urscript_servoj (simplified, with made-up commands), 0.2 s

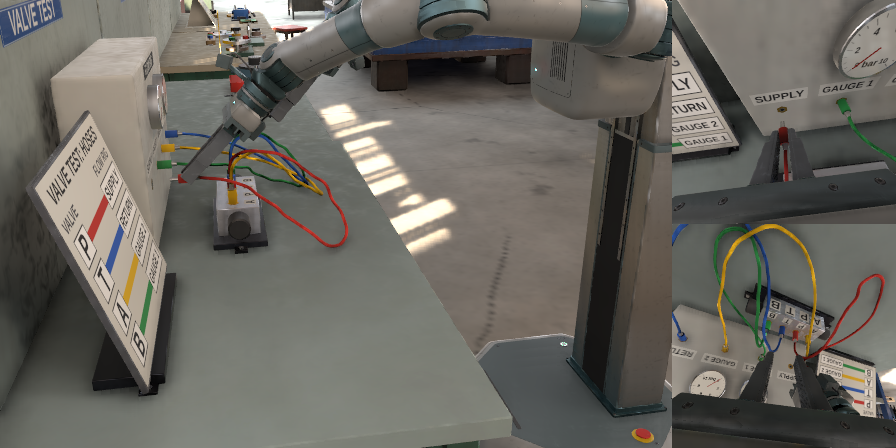R joints 101 20 -101 107 -128 66 81, 718 32 212, 68 23 -70, -31 95 1, 36. L joints 102 22 -120 79 -122 47 -101, 884 156 136, 70 1 -71, 1 -100 -1, 15. Torso joints 680. Base. Camera 805 1400 526, -14 -92 -38, -99 16 -2
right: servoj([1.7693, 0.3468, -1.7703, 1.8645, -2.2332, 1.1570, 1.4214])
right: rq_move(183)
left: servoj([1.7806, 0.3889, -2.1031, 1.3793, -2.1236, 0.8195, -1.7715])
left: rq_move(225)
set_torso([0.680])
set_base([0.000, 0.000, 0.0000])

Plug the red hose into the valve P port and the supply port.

right: servoj([1.8208, 0.3900, -1.7436, 1.9310, -2.1686, 1.1945, 1.4096])
left: servoj([1.7653, 0.3783, -2.1033, 1.3463, -2.1240, 0.8038, -1.7821])
left: rq_move(255)
set_base([0.000, 0.000, 0.0001])
